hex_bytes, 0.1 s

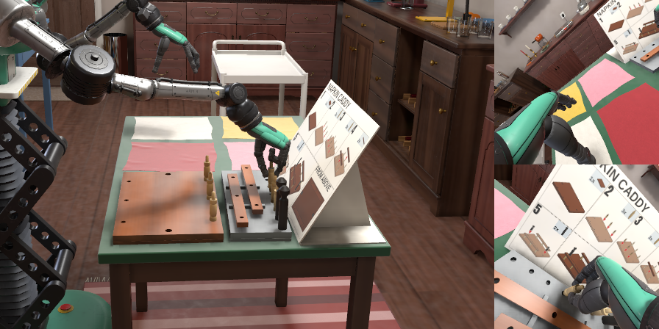R 77 567 1500, 0 100 0, 99 0 11, 4, tips 15 32 124, 16 58 126, 7 45 62, -10 42 56, -22 42 51. L -199 415 1935, 1 100 0, -99 1 -12, 96, tips 15 12 123, 21 -106 124, 4 -106 125, -13 -107 122, -28 -104 102. Base. Camera 1406, 1 34 94, 100 -3 0

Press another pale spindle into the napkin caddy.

8008067EA8048037F3FFF800800800800800800800800800800800800800800800800800800800800800000800800800800800800800800800800800800800800800800800800
